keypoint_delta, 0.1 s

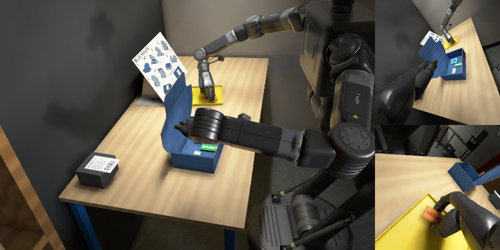R 49 822 1434, 0 100 1, 15 1 -99, 31, tips 15 23 124, 23 68 125, 6 68 125, -10 41 58, -21 40 52. L -10 578 711, -4 98 17, 25 18 -95, 30, tips 55 -104 74, 27 -143 97, 4 -154 102, -18 -145 97, -40 -123 86. Base. Camera 1649, -5 57 82, 100 9 0

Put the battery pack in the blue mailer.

R500470500502500485498500514t501513497i499494499m500496499r499501499l500501499 L500500500502500495500499504t499500501i500499500m500501500r500501500l500500500 B500500500
